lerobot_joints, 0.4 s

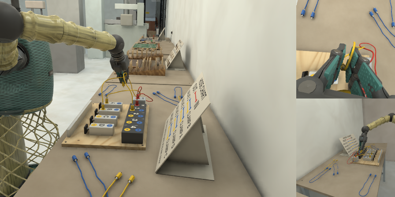R joints 130 56 53 123 -58 -45 -26, 637 -131 179, 13 54 -83, 97 -24 0, 12. Torso joints 582. Base. Camera 748 -1374 501, 1 94 -33, 100 -1 3
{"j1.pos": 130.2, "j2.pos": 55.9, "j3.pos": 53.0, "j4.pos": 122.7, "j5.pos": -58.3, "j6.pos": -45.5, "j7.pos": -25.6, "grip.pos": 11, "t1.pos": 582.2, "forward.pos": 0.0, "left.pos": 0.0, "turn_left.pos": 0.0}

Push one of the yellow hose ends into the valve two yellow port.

{"j1.pos": 139.3, "j2.pos": 64.0, "j3.pos": 48.9, "j4.pos": 120.0, "j5.pos": -62.1, "j6.pos": -52.0, "j7.pos": -15.7, "grip.pos": 6, "t1.pos": 581.6, "forward.pos": 0.1, "left.pos": 0.0, "turn_left.pos": 0.0}
